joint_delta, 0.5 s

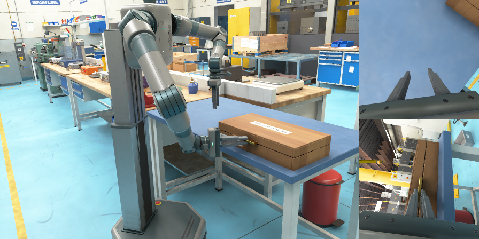R joints 43 39 -122 96 -72 -79 43, 534 -167 63, 94 35 -1, -1 -1 -100, 9. L joints 74 63 -123 139 -134 68 -93, 314 307 97, 0 0 -100, -2 -100 0, 56. Torso joints 919. Base. Camera 647 -1447 566, -30 91 -30, 95 29 -5

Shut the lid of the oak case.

R491492503479488494519498 L500500500499501500499500 B500500500
